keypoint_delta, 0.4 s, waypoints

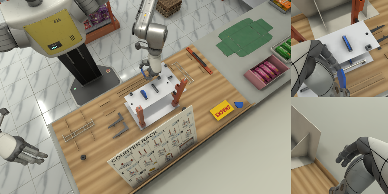R -435 643 28, 40 89 -24, 76 -47 -46, 57, tips 13 14 134, 26 87 136, 6 88 136, -11 44 72. L -24 712 431, -50 85 19, -46 -44 77, 30, tips 13 -17 134, 16 -77 135, 7 -49 67, -11 -47 60. Base. Camera 1701, -2 92 38, 100 2 0

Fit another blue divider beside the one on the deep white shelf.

R500500500503498498497502502t500500500i500500500m500501500r500500499 L554494506489505393480471412t499478496i503519495m500500501r500500500 B500500500
